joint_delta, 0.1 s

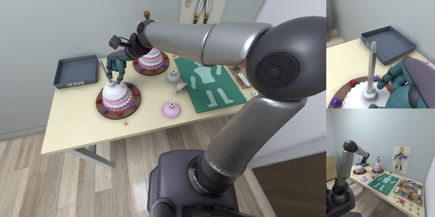R joints 4 16 42 97 34 45 -27, 392 368 140, -38 30 -88, 62 79 0, 18, tips 15 23 124, 15 69 126, 6 44 64, -10 42 57, -22 41 51. Torso joints 436. Base. Camera 9 157 546, 52 2 -86, 3 -100 0

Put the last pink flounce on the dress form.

R584479499524545558408507t500497500i500505499m500501507r500498507l501498506 B500500500
